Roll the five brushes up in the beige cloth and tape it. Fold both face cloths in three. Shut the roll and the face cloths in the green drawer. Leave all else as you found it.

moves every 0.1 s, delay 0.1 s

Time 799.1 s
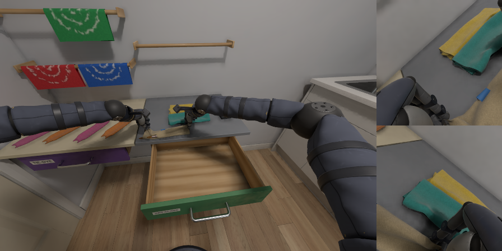C539 R500605382489599505474493596000t514534625i524551626m506548626r490541560l479540555e579546313 L448602376508599513487514402000t515461625i522449626m504449625r487440621l472451609e385539290 E500539

L500500500
hold
hold
hold
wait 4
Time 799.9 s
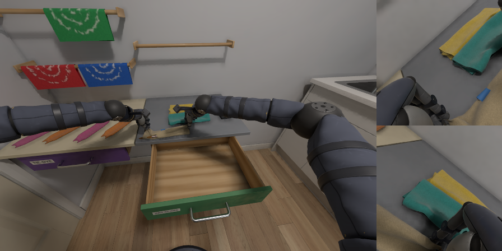C539 R500605383489599505474493596000t514534625i524551626m506548626r490541560l479540555e579546313 L447602376508599513487514402000t515461625i522449626m504449625r487440621l472451609e385539290 E500539

hold
hold
hold
hold
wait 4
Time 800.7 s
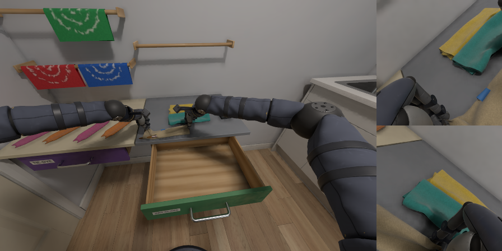C539 R500605383489599505474493596000t514534625i524551626m506548626r490541560l479540555e579546313 L447602376508599513487514402000t515461625i522449626m504449625r487440621l472451609e385539290 E500539

hold
hold
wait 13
L500500500
R500501501499500500500 L500501502
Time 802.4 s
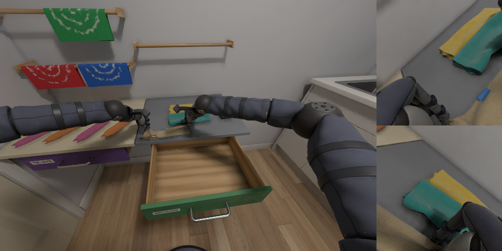C539 R500605383489599505474493596000t514534625i524551626m506548626r490541560l479540555e579546313 L447602376508599513487514402000t515461625i522449626m504449625r487440621l472451609e385539290 E500539

R500502502 L500503503
R499503504498501499500 L500504504499500500500
R499503505497501499500 L500504505
R499503505497501499500 L499505506499500500500
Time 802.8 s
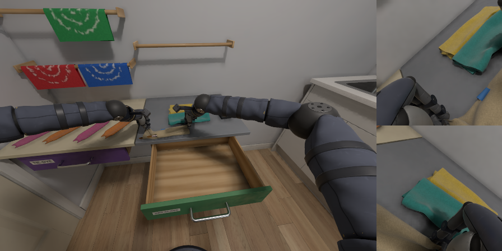C539 R500606384490600501475496597000t514534625i524551626m506548626r490541560l479540555e577547314 L447604378508599512487513402000t515461625i522449626m504449625r487440621l472451609e386539291 E500539

R499503504498501499500 L499505506498500500500
R500503504498501499500 L500504506
R500503505498501500500 L500504505
R499502504499501500500 L500505505
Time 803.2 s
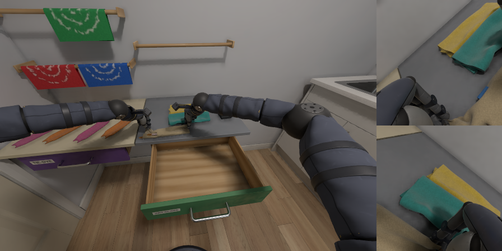C539 R500607386491600498477500597000t514534625i524551626m506548626r490541560l479540555e574548314 L447606380508599510487511402000t515461625i522449626m504449625r487440621l472451609e387540293 E500539

R499502503 L499505505499500500500
R500502502 L499504504
R501502502 L500504504
R500501502 L500503504
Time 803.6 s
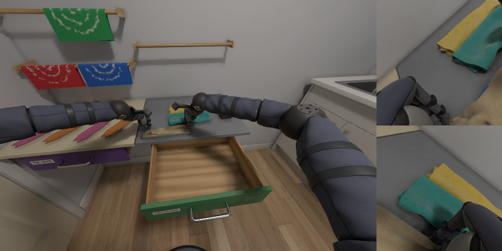C539 R500608387491600498477500597000t514534625i524551626m506548626r490541560l479540555e573549315 L447608382509599509487510401000t515461625i522449626m504449625r487440621l472451609e389541295 E500539

R500501502 L500502503
hold
L500501500
hold
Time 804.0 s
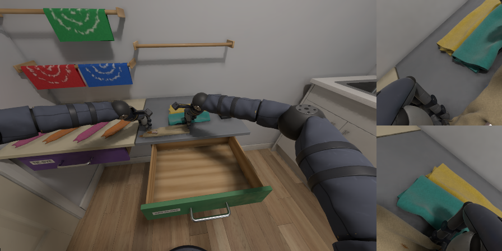C539 R500608388491600498477500597000t514534625i524551626m506548626r490541560l479540555e573549315 L447609383508599509487510401000t515461625i522449626m504449625r487440621l472451609e389541295 E500539

hold
hold
Lt501487496i499507498m500502499l500498500
L499500501t500497498i499498500m500495500r500498500l499491501
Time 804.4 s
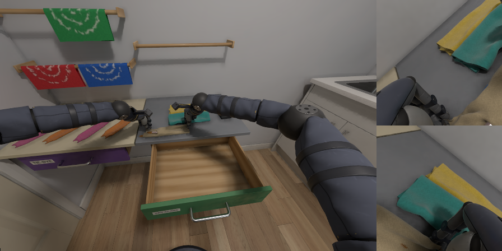C539 R500608388491600498477500597000t514534625i524551626m506548626r490541560l479540555e573549315 L447609383508599509487510401000t515461625i522449626m504449625r487440621l472451609e389542295 E500539

Lt500507499i499492500m500489500r500497501l500485500
L500500500t500509500i499487500m500489500r500497501l500488500
Rt501509498 Lt500509500i500487499m500491500
Lt500504500i500493499m500496500r500499500l501496500
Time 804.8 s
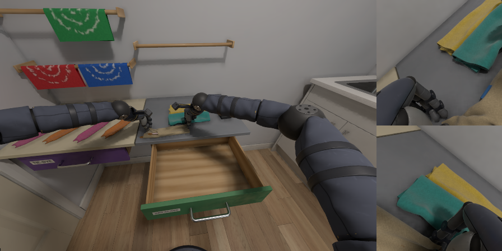C539 R500608388491600498477500597000t514534625i524551626m506549626r490541560l479540555e573549315 L447609383508599509487510401016t515469625i521438626m504437625r487437622l472437609e389542295 E500539

hold
hold
L500499501
hold
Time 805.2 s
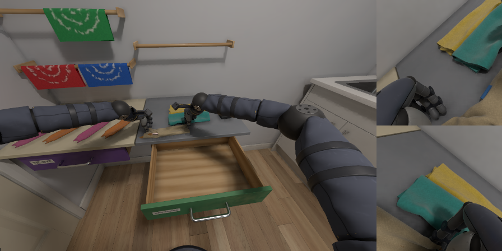C539 R500608388491600498477500597000t514534625i524551626m506549626r490541560l479540555e573549315 L447609383508599509487510401019t515470624i521436625m504436625r487436622l473434609e389541295 E500539

L500499501
L500499501
L500498501
L500498501
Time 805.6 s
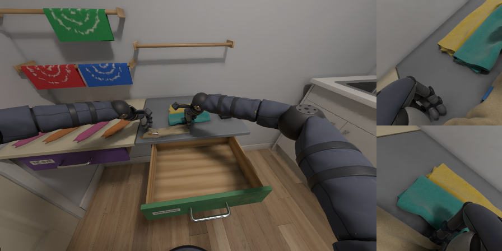C539 R500608388491600498477500597000t514534625i524551626m506549626r490541560l479540555e573549315 L447608384508599509487510401019t515470624i521436625m504436625r487436622l473434609e389541295 E500539

hold
Rt501510498 L499500501
hold
L500500500
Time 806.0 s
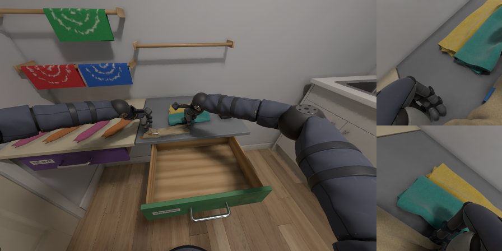C539 R500608388491600498477500597000t514535625i524551626m506549626r490541560l479540555e573549315 L446608384508599509486510401019t515470624i521436625m504436625r487436622l473434609e389541295 E500539

Rt501511497i499495498m500496498
Rt501512497r500501499l500500499
Ri499494498r500501498
Rt502513496l500501498 L499499500
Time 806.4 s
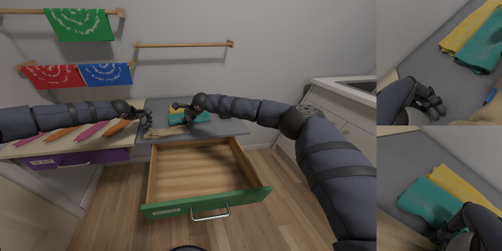C539 R500608388491600498477500597000t514535626i524550626m507549626r490542559l479540554e573549315 L446608384508599509487510401019t515470624i521436625m504436625r487436622l473434609e389541295 E500539

Rr500501498 L498496500501499500500
Rm499495498 L497492500501498500500
L496490499501498500500
L496488499502498500500e497493495
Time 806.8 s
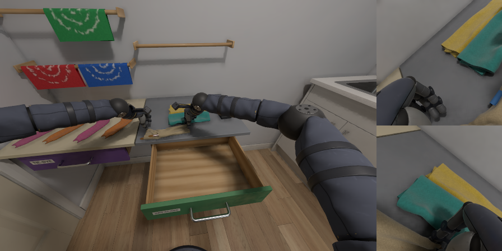C539 R500608388491600498477500597000t514535625i525550626m506548626r490543558l478541552e573549315 L445605384508599511489511401019t515470624i521436625m504436625r487436622l473434609e388540294 E500539

Re499497500 L495488499502498500500
L496489497502497500500
L497491492501497500500
L499493488501497500500
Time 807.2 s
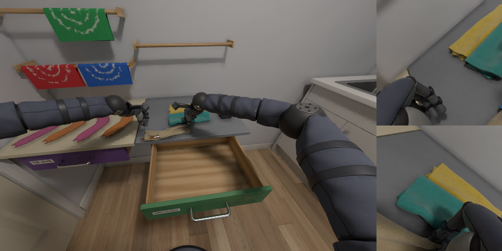C539 R500608388491600498477500597000t514535625i525550626m506548626r490543558l478541552e573548315 L443600382508599514493514401019t515470624i521436625m504436625r487436622l473434609e386538291 E500539

L500494485501496500500
L500495484501496500500
L501495483501497500500
L501496483501496500500
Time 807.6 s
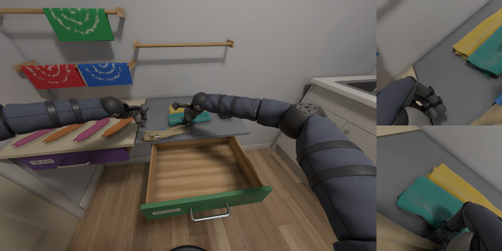C539 R500608388491600498477500597000t514535625i525550626m506548626r490543558l478541552e573548315 L443598375507598516498516401019t515470624i521436625m504436625r487436622l473434609e383537288 E500539

L501495483501496500500
L500495485500497500500e496495493
L500496488500498500500
L500498491500498500500
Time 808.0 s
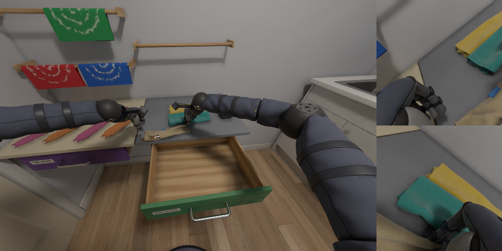C539 R500608388491600498477500597000t514535625i525550626m506548626r490543558l478541552e573548315 L443596369506598517503517402019t515470624i521436625m504436625r487436622l473434609e380536284 E500539

hold
hold
hold
Lt500501500i500499501
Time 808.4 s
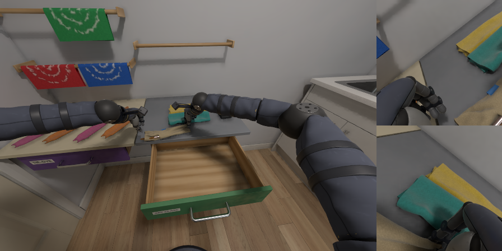C539 R500608388491600498477500597000t514535625i525550626m506548626r490543558l478541552e573548315 L443595368506598518504517402019t515470624i521436625m504436625r487436622l473434609e380536284 E500539

Lt500507502i501491503m500495501r500503498
Lt499522503i502476503m500483503r501516488l502509496
Lt500531501i502469500m501469502r502525468l506522483
Lt500533496i502472497m502466499r502518456l507526464
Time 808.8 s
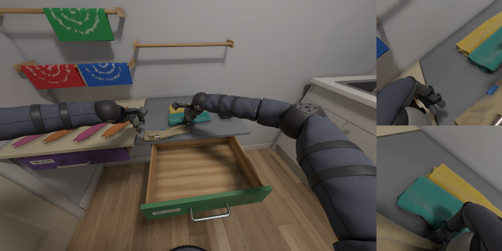C539 R500608388491600498477500597000t514535625i525550626m506548626r490543558l478541552e573548315 L443595368506598517504517402060t514491627i522413628m504418628r489454607l476446603e380536284 E500539

Li501481496m502476497r501506461l503517460
Lt500511497m501488497l500503472
Lr500500495l499498489
Lr500500498l501500497
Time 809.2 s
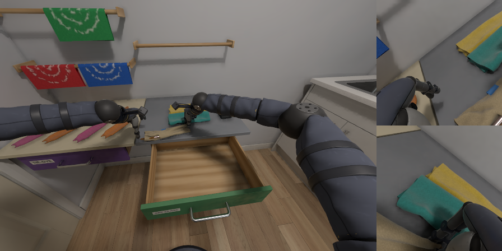C539 R500608388491600498477500597000t514535625i525550626m506548626r490543558l478541552e573548315 L443595368506598517504517402096t515512623i523395625m506394625r490460569l478461563e380536284 E500539

Lr500500498l501500498
hold
Ll500500498
hold
Ll500500499
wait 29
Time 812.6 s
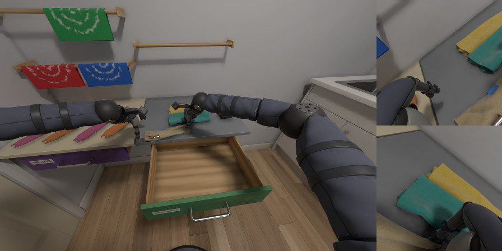C539 R500608388491600498477500597000t514535625i525550626m506548626r490543558l478541552e573548315 L443595368506598517504517402096t515512623i523395625m506394625r490460566l479461560e380536284 E500539

hold
hold
hold
hold
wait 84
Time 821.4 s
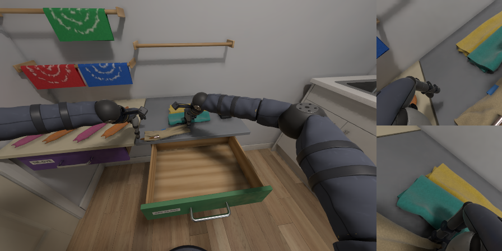C539 R500608388491600498477500597000t514535625i525550626m506548626r490543558l478541552e573548315 L443595368506598517504517402096t515512623i523395625m506394625r490460566l479461560e380536284 E500539

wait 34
L502501499500499500500t500492502i500509501m500509501
L503501499t500488502i500512501m500513501
L506502498500497501500t500489501i500512500m500512500
L508502498500496501500t500490500i500510500m500511500
L509503498500496501500t500491500i500511500m500511500
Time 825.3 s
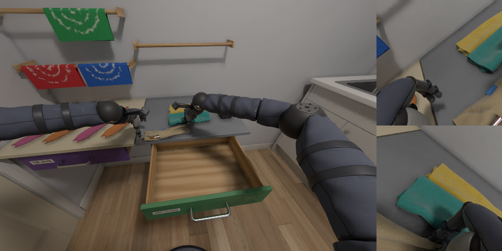C539 R500608388491600498477500597000t514535625i525550626m506548626r490543558l478541552e573548315 L445596367505598518507517402077t515500625i523408625m506407625r490460566l479461560e382536286 E500539

L509503497500495501500t500490500i500511500m500512500
L510503496500495501500t500490500i500511500m500512500
L510503497500495501500t500491500i500512500m500512500
L510504497500495501500t500491500i500511500m500511500
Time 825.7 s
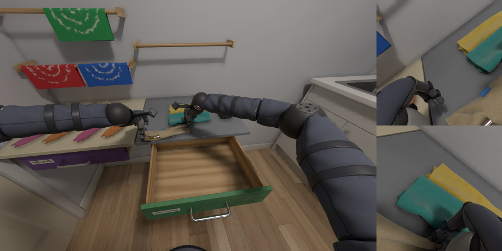C539 R500608388491600498477500597000t514535625i525550626m506548626r490543558l478541552e573548315 L449597366502598518514518403051t515488625i523423626m506422626r490460566l479461560e386536290 E500539

L510504497500495501500t500491500i500506500m500506500
L509503497500495501500i500501500m500501500
L509503497500495501500t500496499i500504499m500504499r500500499l500500499
L510503497499495500500t500497500i500501500m500502500l501500500
